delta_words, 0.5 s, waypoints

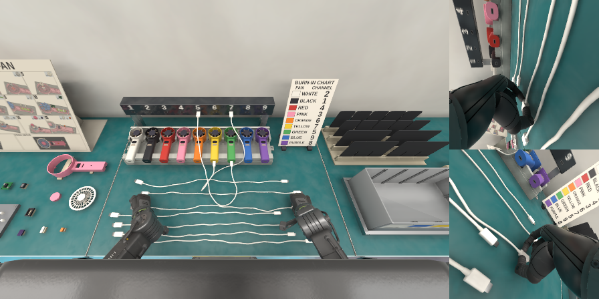R 266 695 202, 20 98 0, 1 0 100, 2, tips 15 28 90, 17 48 91, 6 37 54, -9 35 49, -18 35 44. L -332 692 200, -68 73 0, 0 0 -100, 5, tips 14 -27 90, 15 -51 91, 6 -37 54, -8 -35 49, -18 -35 44. Base. Head 0 56. Camera 695, 0 83 56, 100 0 0

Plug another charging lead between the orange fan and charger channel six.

R left 19 up 45 near 22 ccw 9 close 2t500506497i500493496m500501498r500501498l500500499 L right 21 up 49 near 17 cw 9 close 5t502491497i502508497m500500499r500499498l500500499 B500500500
